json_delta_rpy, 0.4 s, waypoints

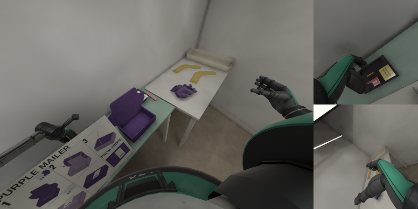R 313 -519 425, 86 51 1, 51 -86 -2, 96, tips 15 -12 123, 21 106 124, 4 106 125, -13 107 122, -28 104 102. L 429 391 81, -23 -19 -95, -75 -59 30, 52, tips 15 -13 125, 24 -80 126, 6 -80 126, -10 -40 66, -21 -39 59. Base. Camera 75 -19 707, 63 -16 -76, -24 -97 0

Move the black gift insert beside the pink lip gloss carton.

{"right": {"position": {"x": 0.1, "y": -0.1, "z": 0.0}}, "left": {"position": {"x": 0.0, "y": 0.4, "z": -6.3}, "rotation": {"roll": 0.0, "pitch": -0.1, "yaw": -0.1}, "grip": 0.44, "thumb": {"thumb_x": 0.0, "thumb_y": -5.0, "thumb_z": 0.0}, "index": {"index_x": 0.0, "index_y": 5.0, "index_z": 0.0}, "middle": {"middle_x": 0.0, "middle_y": 6.0, "middle_z": 0.0}, "ring": {"ring_x": -0.1, "ring_y": 0.0, "ring_z": -0.5}, "little": {"little_x": 0.3, "little_y": 0.0, "little_z": 0.1}}}
